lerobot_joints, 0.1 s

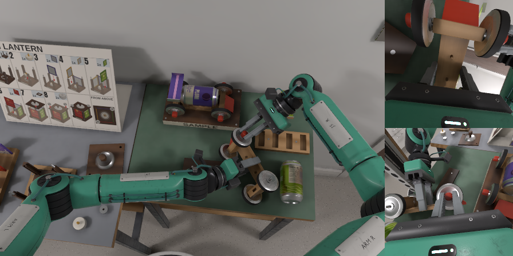R joints 44 59 -54 81 -57 88 -98, 534 -340 131, -28 76 -58, 94 34 -1, 16. L joints 50 -5 -96 81 5 -27 -38, 453 -349 62, 32 -85 -43, 15 -40 90, 51. Torso joints 746. Camera 142 -183 1046, 42 0 -91, -9 -100 -4
{"right_j1.pos": 44.3, "right_j2.pos": 58.7, "right_j3.pos": -54.1, "right_j4.pos": 81.1, "right_j5.pos": -56.9, "right_j6.pos": 87.9, "right_j7.pos": -98.5, "right_grip.pos": 15, "left_j1.pos": 50.1, "left_j2.pos": -5.1, "left_j3.pos": -95.9, "left_j4.pos": 81.1, "left_j5.pos": 4.6, "left_j6.pos": -27.4, "left_j7.pos": -37.9, "left_grip.pos": 47, "t1.pos": 746.3}

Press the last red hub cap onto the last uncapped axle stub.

{"right_j1.pos": 44.5, "right_j2.pos": 58.7, "right_j3.pos": -54.3, "right_j4.pos": 81.2, "right_j5.pos": -57.1, "right_j6.pos": 88.2, "right_j7.pos": -97.9, "right_grip.pos": 30, "left_j1.pos": 50.1, "left_j2.pos": -5.1, "left_j3.pos": -95.9, "left_j4.pos": 81.0, "left_j5.pos": 4.7, "left_j6.pos": -27.4, "left_j7.pos": -37.8, "left_grip.pos": 38, "t1.pos": 746.4}
